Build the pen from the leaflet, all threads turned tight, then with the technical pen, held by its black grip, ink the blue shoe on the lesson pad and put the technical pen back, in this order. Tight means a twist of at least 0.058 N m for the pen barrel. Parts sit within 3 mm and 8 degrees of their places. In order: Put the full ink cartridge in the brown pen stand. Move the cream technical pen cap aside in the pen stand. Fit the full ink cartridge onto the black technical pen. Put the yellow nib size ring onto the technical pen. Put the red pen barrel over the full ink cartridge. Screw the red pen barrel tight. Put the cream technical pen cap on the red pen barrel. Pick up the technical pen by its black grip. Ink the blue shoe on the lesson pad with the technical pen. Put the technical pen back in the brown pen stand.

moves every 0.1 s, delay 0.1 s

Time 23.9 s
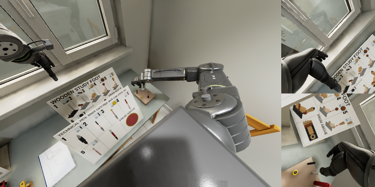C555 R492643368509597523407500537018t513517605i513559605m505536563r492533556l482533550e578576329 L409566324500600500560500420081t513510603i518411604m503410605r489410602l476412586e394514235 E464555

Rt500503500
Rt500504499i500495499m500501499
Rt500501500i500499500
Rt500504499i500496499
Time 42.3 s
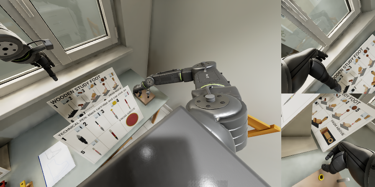C555 R492659357496599490402498521006t513525604i513550606m505537562r492534555l482533550e573575332 L409566324500600500560500420081t513510603i518411604m503410605r489410602l476412586e394514235 E464555

Rt500504500i501494500
Rt500504500i501494500
Rt499504500i500495499
R500497499501499500500t499499500i499502500
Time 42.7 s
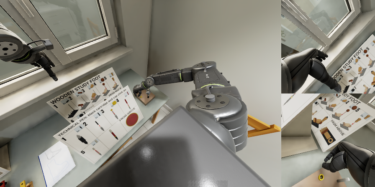C555 R492659357496599490402498521000t513530604i514543605m505537562r492534555l482533550e573575332 L409566324500600500560500420081t513510603i518411604m503410605r489410602l476412586e394514235 E464555

R500487501502496500500t500493500i499512500
R501475503504491499500
R501460506505486498500i499509500
R501452509506483498500
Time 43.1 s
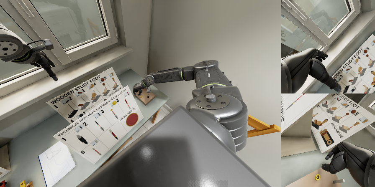C555 R493653358497600494401498512009t513524604i513554605m505537562r492534555l482533550e575572332 L409566324500600500560500420081t513510603i518411604m503410605r489410602l476412586e394514235 E464555

R496451517506482498500
R491457526505483498500
R484469536503485499500
R479479542501488499500
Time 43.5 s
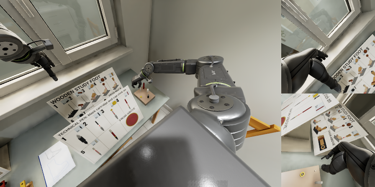C555 R490638367500600500400500492011t513523604i513556606m505537562r492534555l482533550e573569335 L409566324500600500560500420081t513510603i518411604m503410605r489410602l476412586e394514235 E464555

R476485546501489500500e452506517
R475487548501490500500
R475488549501490500500
R475488547501491500500
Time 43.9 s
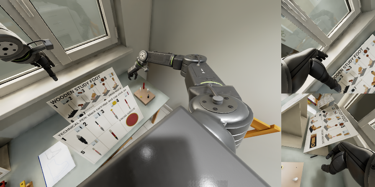C555 R482633383500600499402500479011t513523604i513556606m505537562r492534555l482533550e555571340 L409566324500600500560500420081t513510603i518411604m503410605r489410602l476412586e394513235 E464555

R478490541501492499500
R482491532501494499500
R489495517501496499500
hold
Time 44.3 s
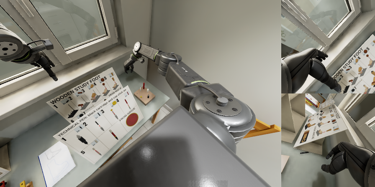C555 R475630396499600499405499470011t513523604i513556606m505537562r492534555l482533550e528570340 L409566324500600500560500420081t513510603i518411604m503410605r489410602l476412586e395513234 E464555

R500499499
hold
hold
hold
